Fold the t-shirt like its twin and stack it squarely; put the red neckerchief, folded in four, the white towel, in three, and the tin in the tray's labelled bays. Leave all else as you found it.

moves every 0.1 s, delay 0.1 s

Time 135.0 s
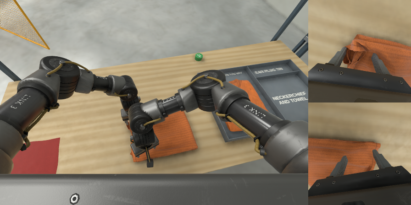C558 R492686295500600500412499452075e544595317 L474697337500600500598500522075e430587323 E500558

L489500498
L486500498
L483500498e485495500
L482500497e484495500
L482500497e483496499
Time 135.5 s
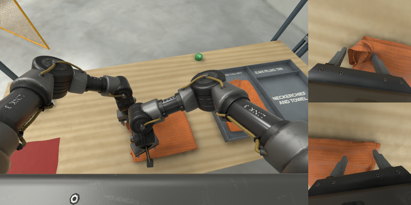C558 R492686295500600500412499452075e544595317 L468697336500600500598500522075e423586323 E500558

L482500497500500499500e482498498
L481500497
L482500497
L483500497
L484498498
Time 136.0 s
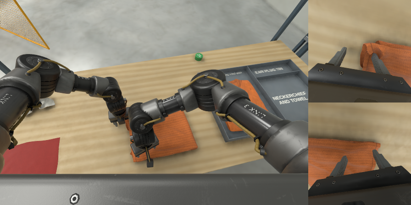C558 R492685295500600500412499452075e544595317 L459697335501600500598499522075e415584322 E500558

L488494500
L493490502
L497486504
L500484505
L503484505
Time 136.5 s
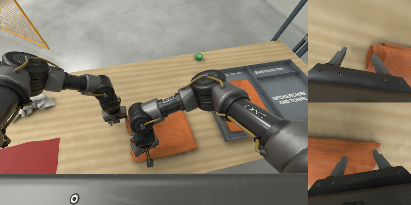C558 R492685295500600500412500452075e544595317 L454691336501600500598499522075e410580322 E500558

L505486505
L510490505
L514493506
L516496505
L517497505
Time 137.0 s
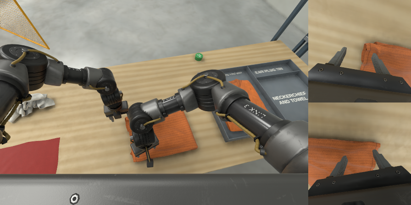C558 R492685295500600500412500452075e544595317 L458686339501600500598499522075e414577324 E500558

L518497505
L517497505
L518497505
L518497505
L518497505e520497504
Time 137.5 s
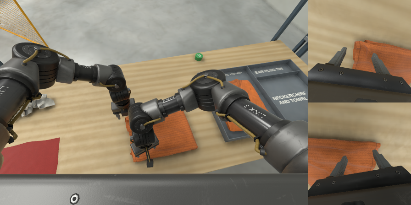C558 R492685295500600500412500452075e544595317 L468685341501600500598499522075e422578326 E500558

L517497505
L518497505
L517498504
L514498504
L511498503
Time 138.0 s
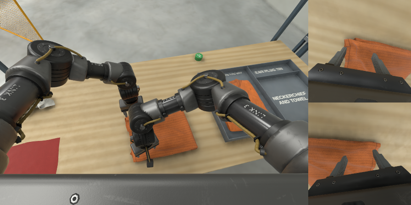C558 R492686295500600500412500452075e544595317 L477684344501600500598499522075e431577327 E500558

L508498502
L505499501
L502500501
hold
hold
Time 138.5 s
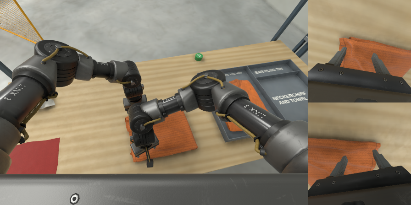C558 R492686295500600500412499452075e544595317 L479683345501600500598499522075e433577327 E500558

hold
R499501500500500500497 L499502498500500500497
R497503500500501499494 L498504497500500500494
R494505500 L497506495
R492506500500501499495 L495508493500500499495
R491508500 L494511491
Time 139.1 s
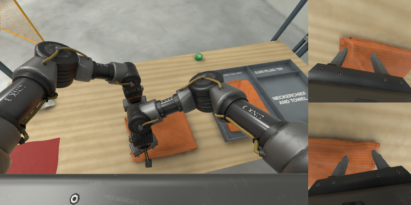C558 R490688295501600499412500453064e541596316 L478686343501600500598499522064e432579326 E500558

R490509500501501499496 L494513491501500499496
R491510501501501499500 L495514491
R492511500501502499500 L496514492
R495512500501503499500 L497513496
R498511500500503500500 L499513498
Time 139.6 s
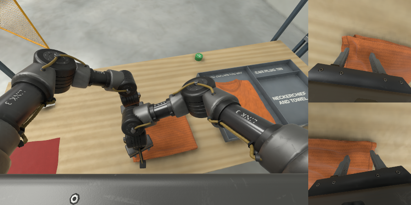C558 R486693295503600501410503456060e536599312 L476693339502600501598498522060e429584324 E500558

R499510500500503500500 L500510499
R500507500 L500507500
R500503500
hold
hold
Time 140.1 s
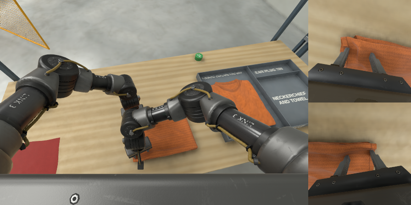C558 R485696295503600501409503458060e536601311 L475696339502600501598498522060e430586324 E500558

L500500500
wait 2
R500502500 L500502499
R500503500 L500503499
R500503499 L501503500
R500503499 L501503500
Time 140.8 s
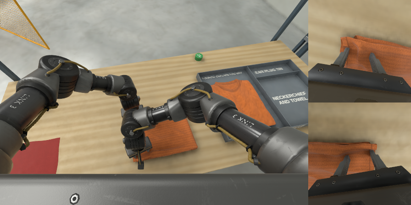C558 R486697295503600501409503458060e536601310 L476697339502600501598498522060e431587323 E500558

R500504500 L500503500
R500503500 L500503500
R500503500 L500503500
R500503500 L500504500
R500503500 L500504500
